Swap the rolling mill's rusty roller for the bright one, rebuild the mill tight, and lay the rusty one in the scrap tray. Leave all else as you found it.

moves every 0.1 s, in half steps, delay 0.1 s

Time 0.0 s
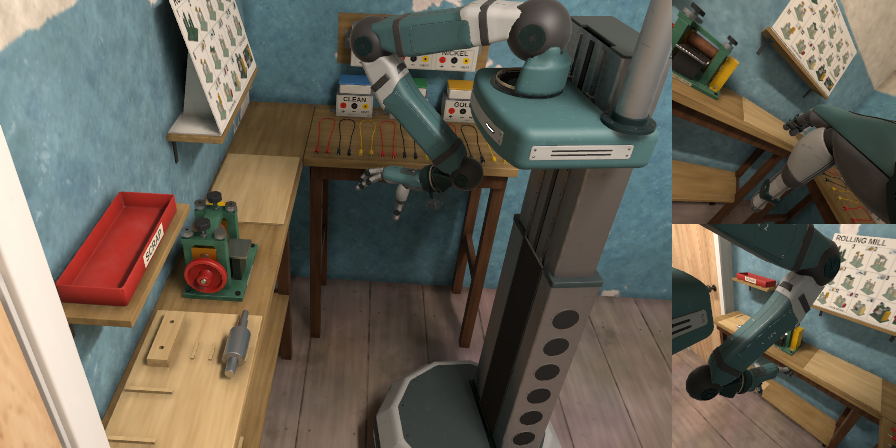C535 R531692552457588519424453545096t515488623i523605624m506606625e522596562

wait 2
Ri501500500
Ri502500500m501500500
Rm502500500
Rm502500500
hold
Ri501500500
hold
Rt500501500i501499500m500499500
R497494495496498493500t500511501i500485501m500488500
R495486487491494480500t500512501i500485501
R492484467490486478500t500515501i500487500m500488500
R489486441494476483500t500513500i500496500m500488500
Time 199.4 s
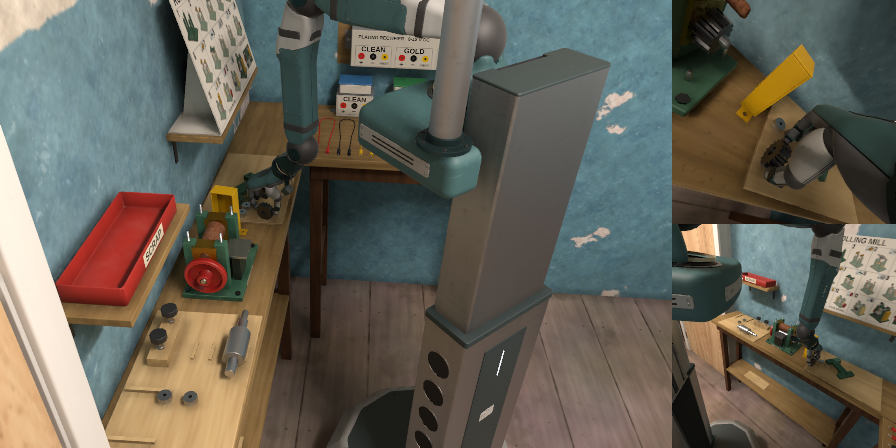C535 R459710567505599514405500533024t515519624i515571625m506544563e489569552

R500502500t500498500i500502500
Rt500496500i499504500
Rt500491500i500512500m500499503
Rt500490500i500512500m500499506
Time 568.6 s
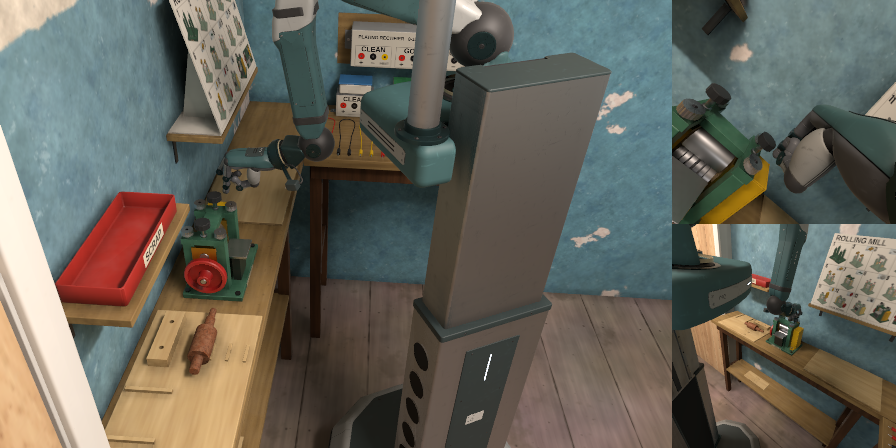C535 R444669527453587513412452504000t521544581i518548625m506544574e487548524

hold
hold
hold
Rt500500502i499503501m500500501
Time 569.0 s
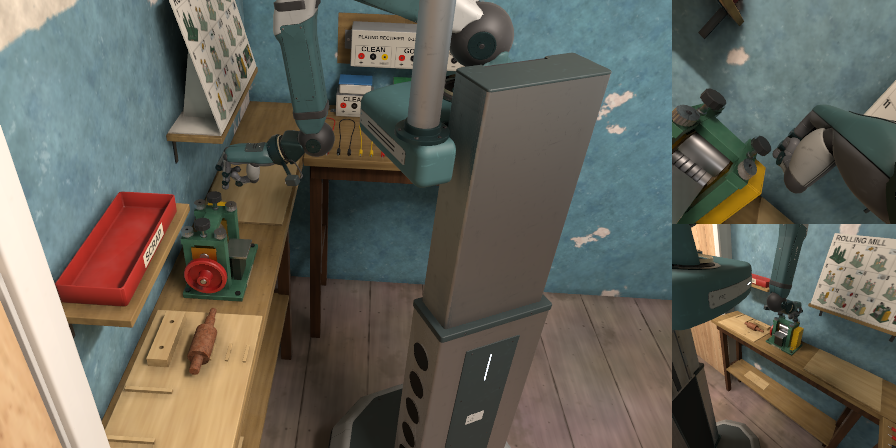C535 R444667527453587513412452504000t521544581i518548625m506544574e488546524

Rt499498517i499518504m499501512
Rt497481538i501534505m499513534
Rt495454540i502548500m499544547
Rt495449526i505541496m501558537
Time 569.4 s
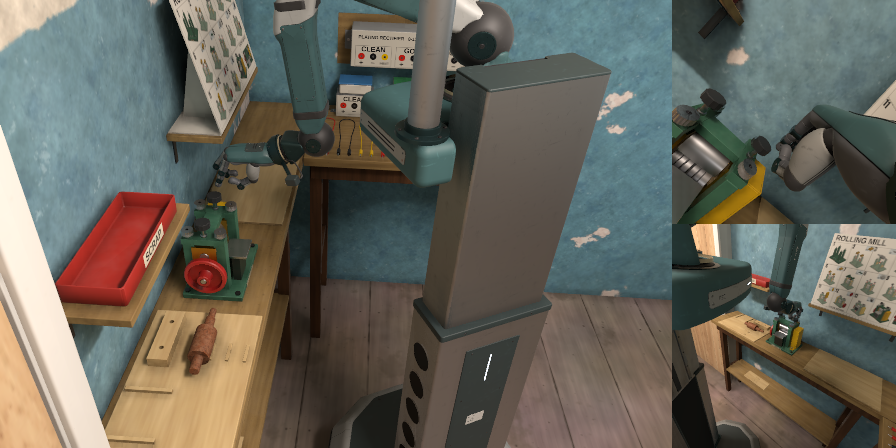C535 R444667527453587513412452504008t519537608i517571629m505548598e488546524

Rt497463508i505526495m501545517
Rt499481498i505511497m501527502
hold
Rt500496499
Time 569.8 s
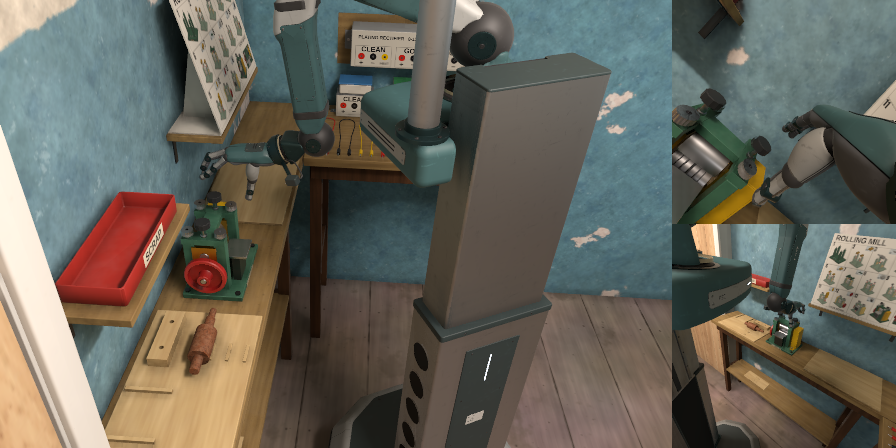C535 R444667527453587513412452504096t515491624i523603625m506603625e488546524

hold
R500498500502498500500t500512501i500492501m500492500
R498498499505496497500t500516501i500488501m500487500
R495500495509494494500t500514500i500489500m500487500
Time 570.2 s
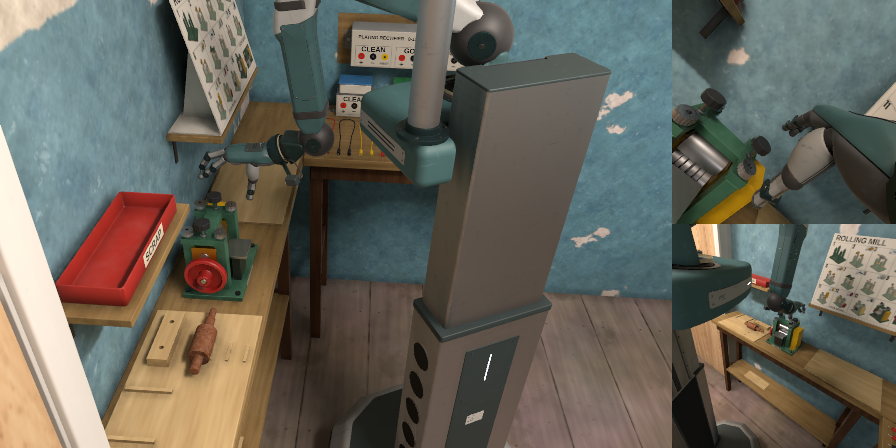C535 R444667527453587514412452503092t515494624i524600626m506602625e488546524

R495500495510492491500t500511500i500494499m500487501
R495498495510492491500t500513500i500493499m500488500
R493498496511492493500t500514500i500489500m501488500
R495500495511492493500i500489500m501488500
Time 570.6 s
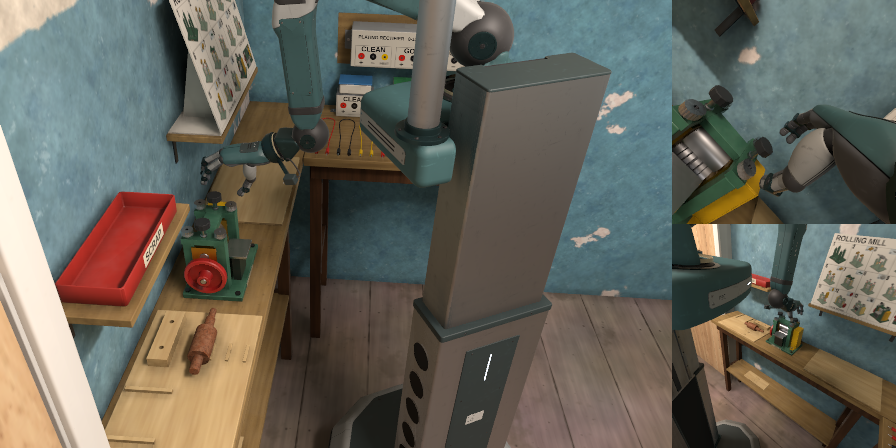C535 R442667526458589518409458494061t515511624i524589626m506585625e489543522

R495500495510492491500t500503500i500489500m500495500
R493498496510492491500t500502500i500495500m500495500
R492498494510492491500i500495500
R494498493510492491500t500503500i500499500m500497500
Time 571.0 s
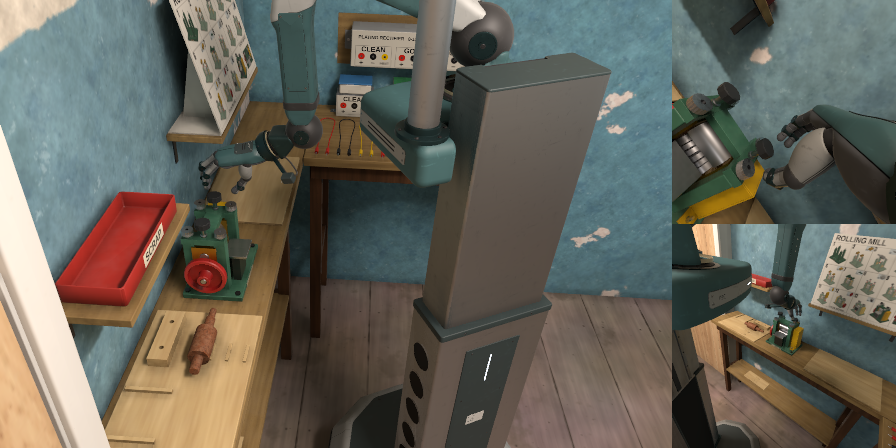C535 R441667525462590523408464486045t515517624i524577626m506577625e490541521

R494500493511492493500t501513498i499493499m500493498
R495500495511492493500t500504499i500496499m500497499
R495498495511492493500t500498500i500499500m500501500
R495498495508492492500
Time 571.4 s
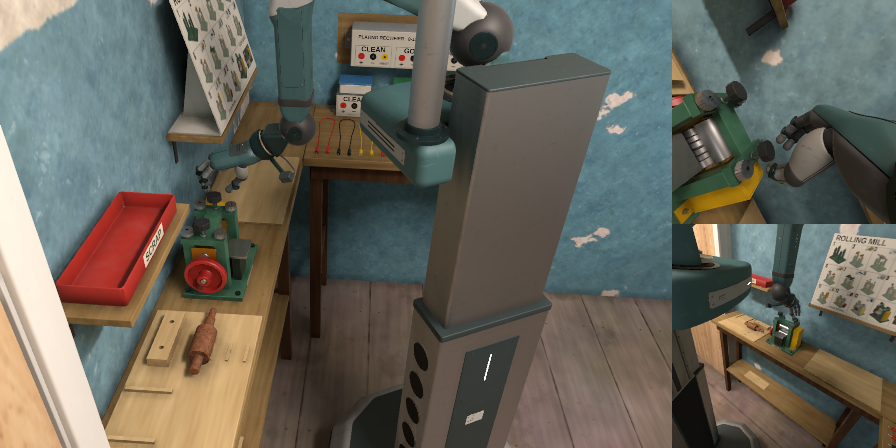C535 R440666524465590527407471477032t516525623i523572625m507571624e491538520

R494500493508492492500
R492500494511490493500i500501500
R493500496511490493500
R495500495509490494500
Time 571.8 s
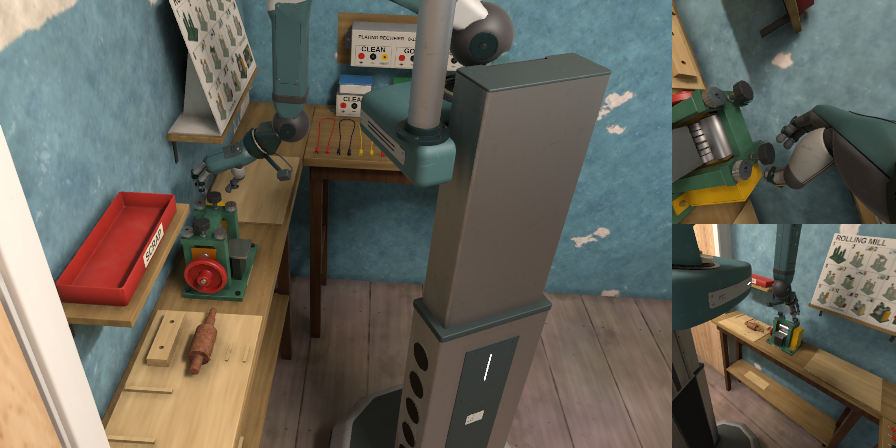C535 R438666523468589532408479468040t515519624i524574625m507574625e492537518

R494510493508490492500
R495520495508490492500
R497522497505494497500
R500520500
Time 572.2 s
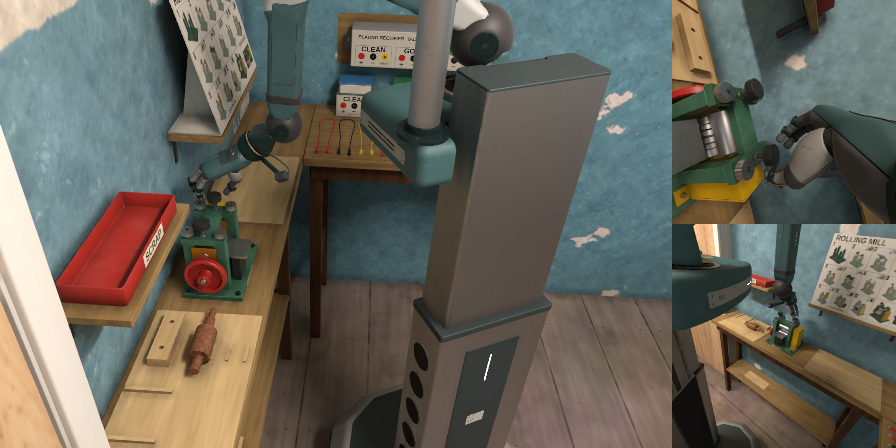C535 R437669522471589536409486461040t515519624i524574625m507575625e491537517

R500512500500500500500
R500502500
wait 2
Rt500504500i500495500m500496500
hold
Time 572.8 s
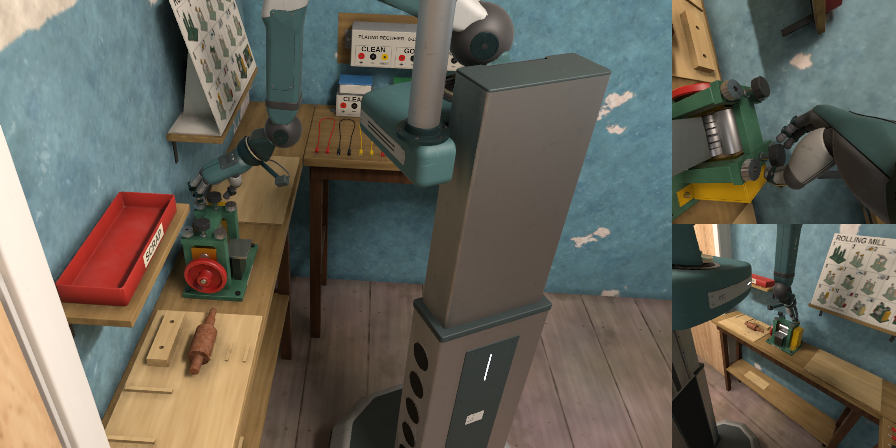C535 R437671522471589536409486461040t515519624i524574625m507575625e490540517

Rt500504500i500495500m500496500
Rt500503500i500495500m500496500
Rt500503500i500495500m500496500
Ri500495500m500496500
